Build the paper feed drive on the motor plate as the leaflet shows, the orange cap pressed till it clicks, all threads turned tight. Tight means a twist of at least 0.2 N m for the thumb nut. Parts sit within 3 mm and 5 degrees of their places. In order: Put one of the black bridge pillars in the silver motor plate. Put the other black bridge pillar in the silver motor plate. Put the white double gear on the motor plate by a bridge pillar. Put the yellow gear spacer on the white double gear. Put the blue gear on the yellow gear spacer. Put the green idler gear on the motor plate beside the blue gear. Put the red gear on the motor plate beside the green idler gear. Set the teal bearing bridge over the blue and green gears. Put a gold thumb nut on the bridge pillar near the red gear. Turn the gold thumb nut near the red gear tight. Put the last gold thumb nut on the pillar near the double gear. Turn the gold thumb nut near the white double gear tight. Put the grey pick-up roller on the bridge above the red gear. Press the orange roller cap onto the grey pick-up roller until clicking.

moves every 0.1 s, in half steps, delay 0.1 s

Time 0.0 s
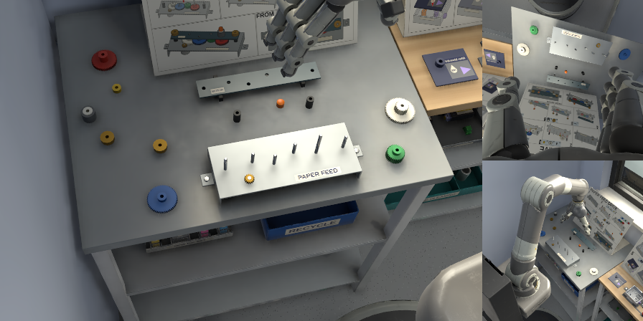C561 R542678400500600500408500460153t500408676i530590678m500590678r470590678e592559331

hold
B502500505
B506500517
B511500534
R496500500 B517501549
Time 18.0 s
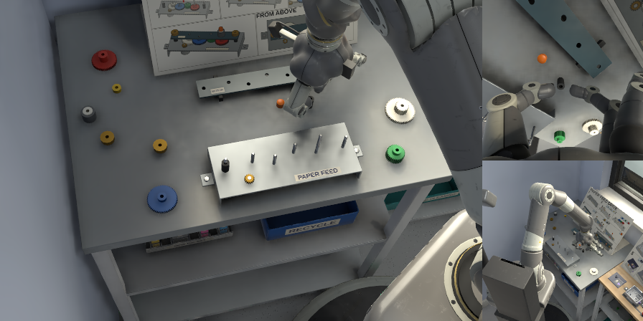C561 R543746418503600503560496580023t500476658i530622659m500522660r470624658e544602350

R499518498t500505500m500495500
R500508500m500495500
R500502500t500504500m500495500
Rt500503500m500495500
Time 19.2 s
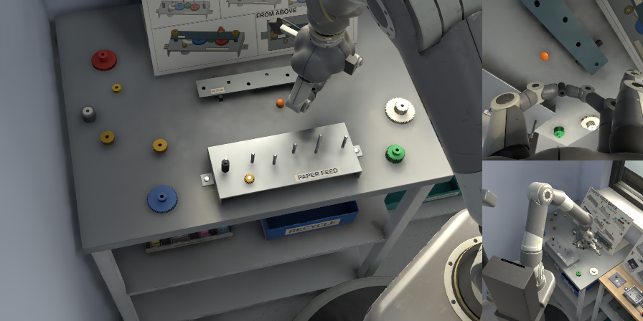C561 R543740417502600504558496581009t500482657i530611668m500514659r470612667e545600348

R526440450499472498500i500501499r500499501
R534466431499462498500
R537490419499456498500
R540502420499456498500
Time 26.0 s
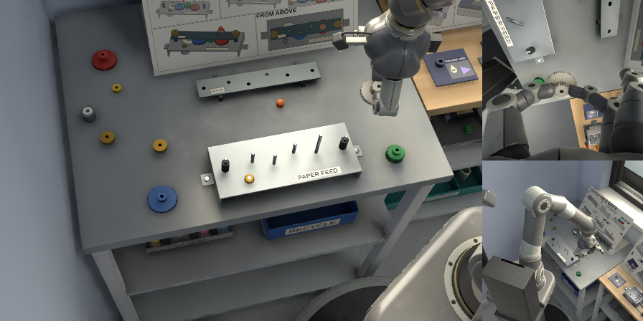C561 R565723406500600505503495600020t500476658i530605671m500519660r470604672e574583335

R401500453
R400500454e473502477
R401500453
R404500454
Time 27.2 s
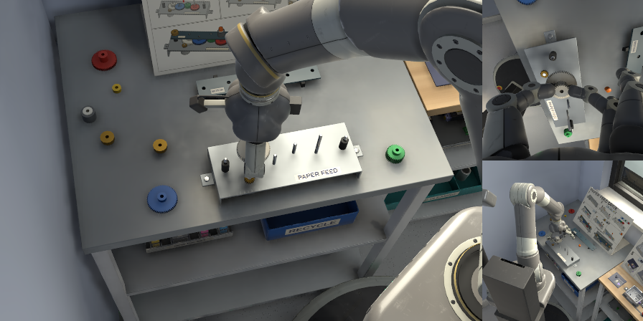C561 R514732382501600505503495600020t500476658i530601673m500519660r470601673e553589326

hold
hold
R500508500
R500514500
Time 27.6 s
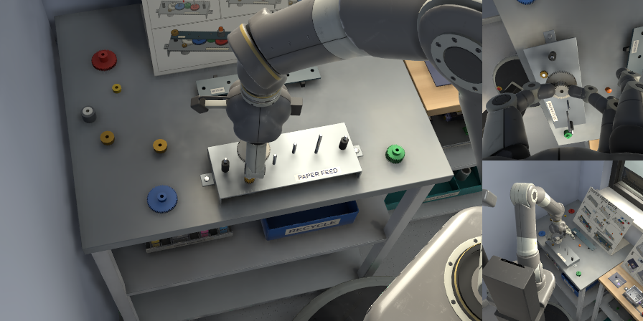C561 R514733382500600505503495600020t500476658i530601673m500519660r470601673e553589327

R500514500
R502512499
hold
R500502500
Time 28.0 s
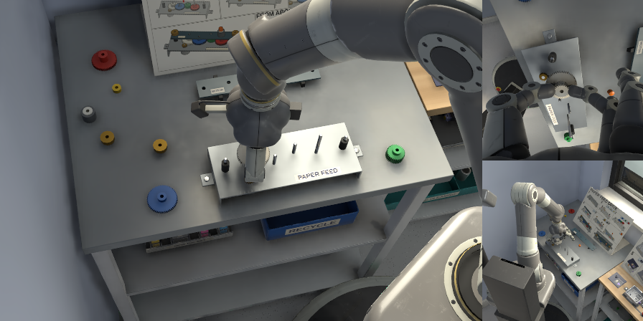C561 R514736382500600504503496600020t500476658i530601673m500519660r470601673e551590328

hold
hold
R500514500
R500528500
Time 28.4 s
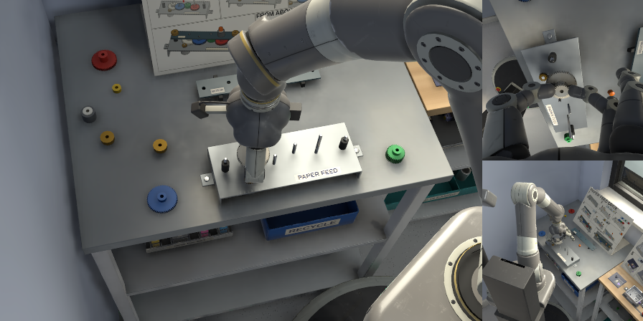C561 R514736382500600505503495600020t500476658i530601673m500519660r470601673e551590328

R500530500
R500524500m500497499
R502512499t500501500m500499500
Rt500499500m500501500
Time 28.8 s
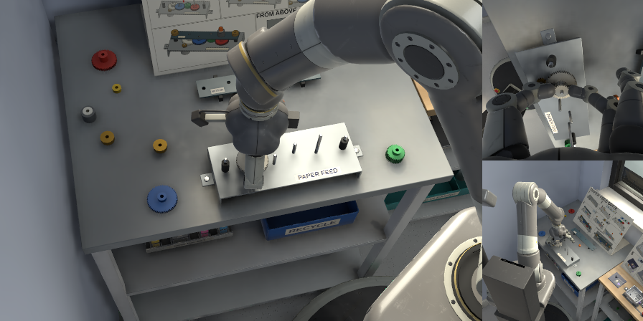C561 R514742382500600504503496600020t500476658i530601673m500519660r470601673e547593330

R500498500t500497500m500502500
Rt500496500m500503500
Rt500495500m500504499
Rt500498500i500506497m500505500r500506497
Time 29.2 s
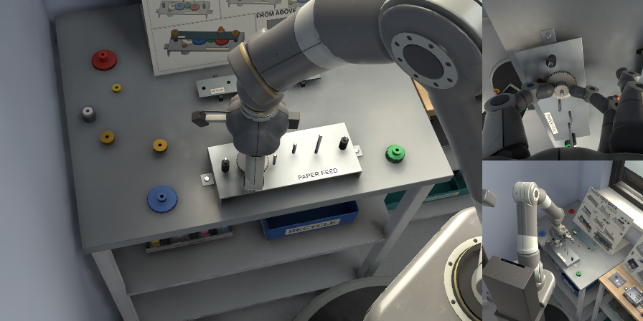C561 R514742382500600505503495600026t500473658i530601673m500521660r470601673e547593330

Ri500514491r500514491
R500496500i500516489r500516489
R498478501i500516489r500515489
R490460502t500502500i500513490r500513490
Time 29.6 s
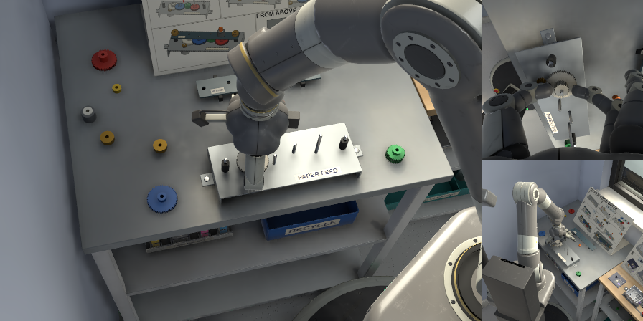C561 R514741382500600505503495600031t500471658i530614665m500525660r470614665e547592330

R459458507498498501500t500504500i500506496m500497499r500506496
R427466512497496499500t500503500i500503497m500497500r500504497
R406482519499496498500i500500499m500498499r500499500
R398494520502496499500i500501499m500499500r500501499
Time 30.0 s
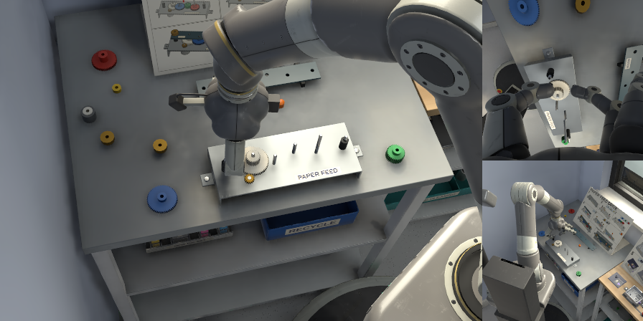C561 R503733384500600504501496600026t500474657i530622659m500523660r470624657e547592328

R395500519500496500500m500498500r500499500
R393502520500494500500t500499500m500501501r500503497
R394502522501494502500t500501499i500503497m500498499r500502498
R396500521501496502500t500501500i500504496m500501500
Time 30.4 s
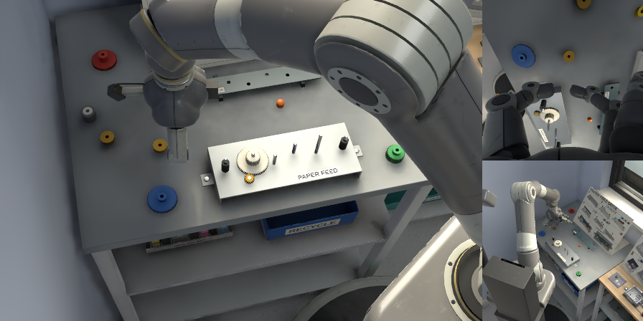C561 R480733388501600504497496600025t500474658i530622660m500523660r470620661e535601330

R401498534501494502500t500501500
R408500550501494502500m500501501
R426500571501492502500
R447502588502492504500
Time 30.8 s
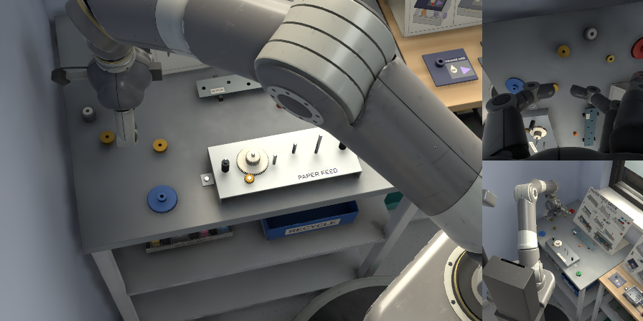C561 R459733397501600504493496600025t500475658i530621660m500523660r470620661e523613335

R462506599500492504500
R474514602499492503500
R483536586501494502500
R487556562501496502500
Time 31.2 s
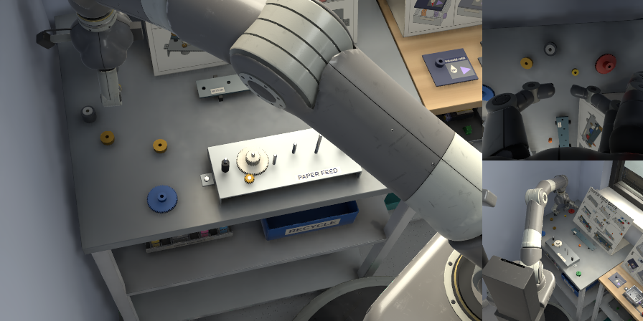C561 R451735418500600504487496599025t500475658i530621660m500523660r470620661e518629350

R493554534
R498540516502498504500
R502520504
hold
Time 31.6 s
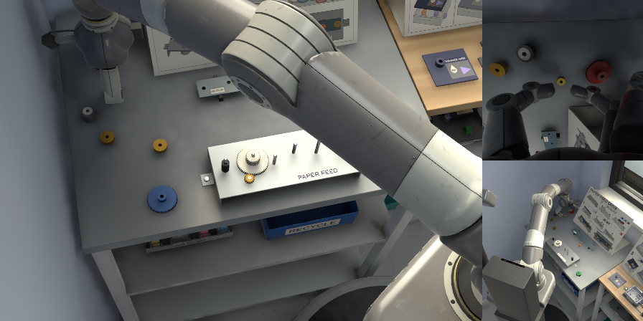C561 R449745425499600504485496599025t500475658i530621660m500523660r470620661e516641357

R500500500
hold
R500502500
R500510500
R500520500
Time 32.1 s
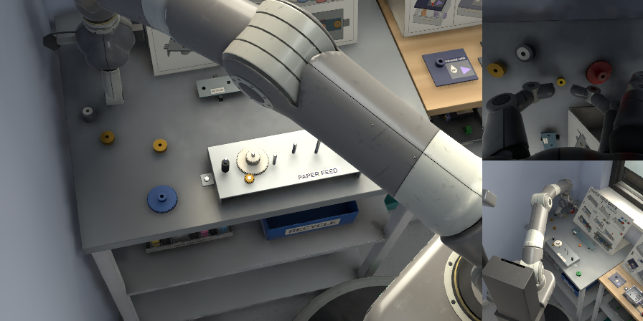C561 R449746425499600504485496599025t500475658i530621660m500523660r470620661e516640357

R500520500
R498516501t500504500i500503497m500496500r500505495
R498508501t500505500m500495500
R500506500m500495500
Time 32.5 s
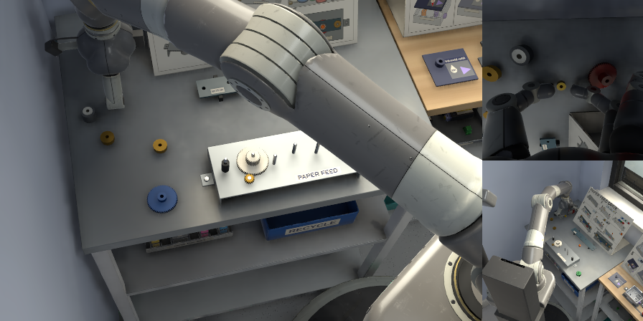C561 R449750425499600504485496599024t500476658i530621660m500523660r470620661e515643358

Rt500503500i500504496m500495500
Rt500503500m500495500
Rt500503500m500495500
Rt500503500m500495500
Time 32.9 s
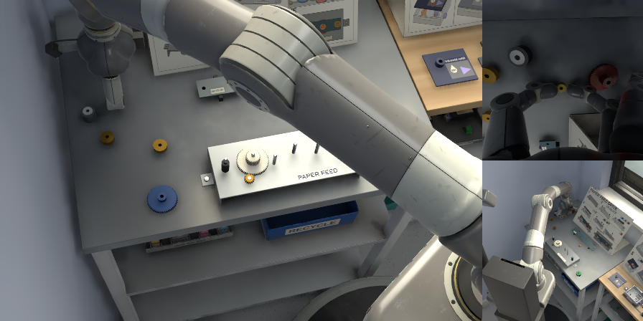C561 R449750425499600504485496599013t500480658i530620661m500516660r470619662e515643358

Rt500504500m500495500
R500496500t500500499i500504496m500498499r500505496
R502480499t500502498i500501499m500495497r500501499
R501458497i500497502r500497502
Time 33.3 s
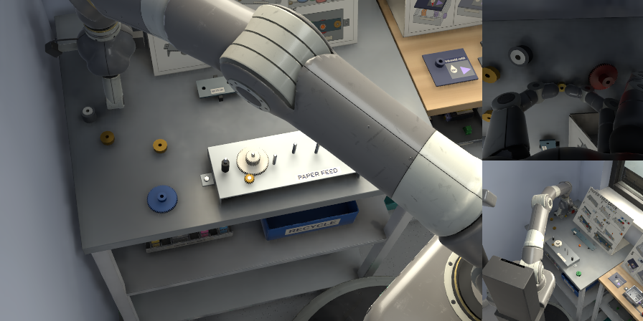C561 R449750425499600504485496599009t500482659i530620661m500514661r470620661e515643358

R504432483502502499500t500504498i500495504m500494497r500494505
R509422466i500496503r500495503e507438460
R515432439499504498500i500498501r500498501
R521456417499508498500r500499501
